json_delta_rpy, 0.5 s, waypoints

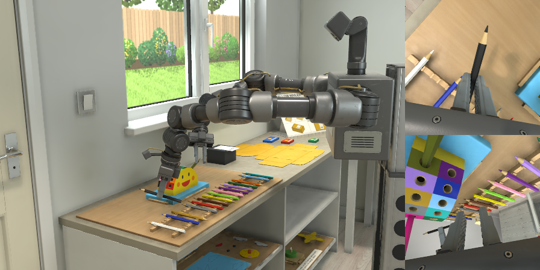R 639 -94 136, -13 67 -73, -93 -33 -14, 22. L 719 232 98, 30 -2 -95, 11 -99 5, 9. Base. Camera 284 1664 614, 19 -96 -20, -98 -19 -2

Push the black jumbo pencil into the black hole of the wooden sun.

{"right": {"position": {"x": -102.4, "y": -1.1, "z": -48.1}, "rotation": {"roll": -11.8, "pitch": 0.0, "yaw": 30.8}}, "left": {"position": {"x": 57.3, "y": -84.1, "z": 8.8}, "rotation": {"roll": -17.8, "pitch": -13.0, "yaw": 28.9}, "grip": 0.00}}
